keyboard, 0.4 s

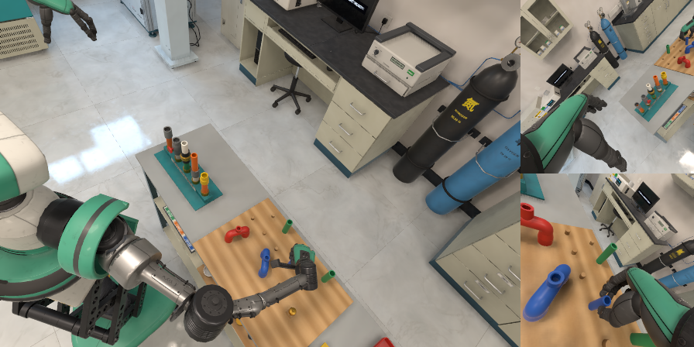R 278 1039 333, -1 100 0, 22 0 97, 15, tips 15 30 125, 24 59 126, 7 59 125, -10 40 66, -21 39 60. L -475 546 795, 0 100 0, -92 0 -38, 96, tips 15 12 123, 21 -106 124, 4 -106 125, -13 -107 122, -28 -104 102. Base. Camera 1111, 12 82 56, 99 -15 0

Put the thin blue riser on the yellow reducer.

R> a1 r12 x15 thumb 1 14 -4 index -1 -2 -2 middle -1 -1 -2 ring 0 0 -2 little 1 1 -3
